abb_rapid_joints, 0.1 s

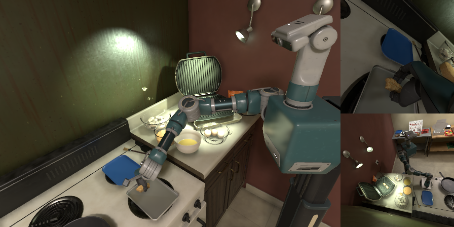R joints 85 8 -114 69 60 -82 123, 635 -24 -16, 0 0 -100, 62 -78 0, 25, tips 15 25 125, 24 64 126, 6 66 126, -10 40 66, -21 39 59. Torso joints 765. Base. Camera 394 557 714, 11 -87 -49, -99 -9 -7
MoveAbsJ [84.5,8.1,-114.2,68.9,59.8,-82.4,122.7], vmax, fine, tool0;
g_MoveTo 24.7;
Set_thumb [14.7,25.2,124.5];
Set_index [24.0,64.2,125.6];
Set_middle [6.5,65.5,125.6];
Set_ring [-9.7,40.5,65.9];
Set_little [-21.0,38.7,59.2];
Set_torso [765.4];
Set_base [0.0,0.0,0.0];

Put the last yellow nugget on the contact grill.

MoveAbsJ [84.5,8.1,-114.2,68.9,59.8,-82.3,122.7], vmax, fine, tool0;
g_MoveTo 4.7;
Set_thumb [15.6,38.6,121.5];
Set_index [23.2,56.6,123.6];
Set_middle [6.5,59.4,123.8];
Set_ring [-9.7,40.5,63.4];
Set_little [-20.4,38.7,57.2];
